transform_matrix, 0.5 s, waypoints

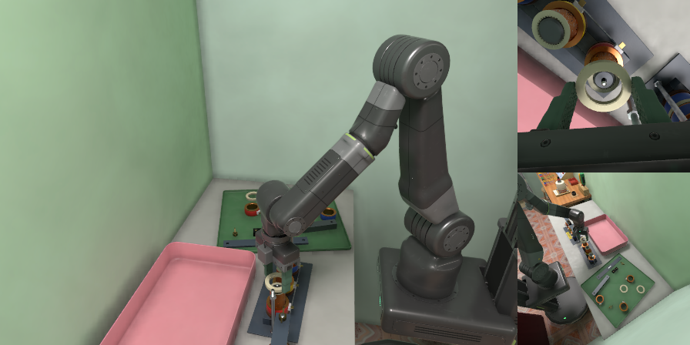R 434 158 137, 0 0 -100, -75 67 1, 58. Base. Camera 313 817 795, 21 -86 -48, -97 -22 -3
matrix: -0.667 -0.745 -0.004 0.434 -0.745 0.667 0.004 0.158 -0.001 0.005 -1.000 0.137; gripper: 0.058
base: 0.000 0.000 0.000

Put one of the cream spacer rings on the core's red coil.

matrix: -0.667 -0.745 -0.003 0.433 -0.745 0.667 0.003 0.158 0.000 0.005 -1.000 0.125; gripper: 0.048
